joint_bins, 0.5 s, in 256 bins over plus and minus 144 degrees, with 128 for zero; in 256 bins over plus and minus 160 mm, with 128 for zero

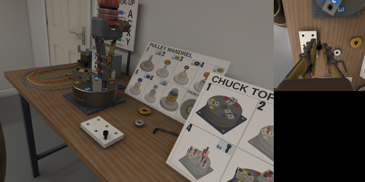R joints 46 3 31 99 -1 48 -114, 382 -365 197, -1 -1 -100, 93 -37 0, 14. Torso joints 253. Camera -149 -656 408, 87 28 -41, 35 -93 11

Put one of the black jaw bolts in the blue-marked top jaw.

120 127 128 128 128 128 96 0 128
